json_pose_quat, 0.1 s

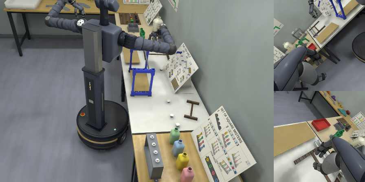R 533 -217 184, -2 6 -100, 47 88 5, 20, tips 15 29 125, 24 64 126, 6 64 126, -10 40 66, -21 39 60. L 329 469 339, 0 0 -100, -42 91 -1, 28, tips 15 -26 124, 23 -68 125, 7 -68 126, -10 -40 66, -21 -39 60. Base. Camera -1350 -950 1222, 71 31 -63, 46 -88 8
{"right": {"position": [0.533, -0.217, 0.184], "rotation": [0.015, -0.244, -0.969, -0.028], "gripper": 0.020, "thumb": [0.015, 0.029, 0.125], "index": [0.024, 0.064, 0.126], "middle": [0.006, 0.064, 0.126], "ring": [-0.010, 0.040, 0.066], "little": [-0.021, 0.039, 0.060]}, "left": {"position": [0.329, 0.469, 0.339], "rotation": [0.002, -0.215, 0.977, -0.003], "gripper": 0.028, "thumb": [0.015, -0.026, 0.124], "index": [0.023, -0.068, 0.125], "middle": [0.007, -0.068, 0.126], "ring": [-0.010, -0.040, 0.066], "little": [-0.021, -0.039, 0.060]}, "base": [0.000, 0.000, 0.000]}

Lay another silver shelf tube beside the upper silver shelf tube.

{"right": {"thumb": [0.015, 0.030, 0.125]}, "left": {"position": [0.329, 0.469, 0.338], "gripper": 0.027, "thumb": [0.016, -0.026, 0.124], "middle": [0.007, -0.068, 0.125], "little": [-0.021, -0.039, 0.059]}, "base": [0.006, 0.000, -0.001]}
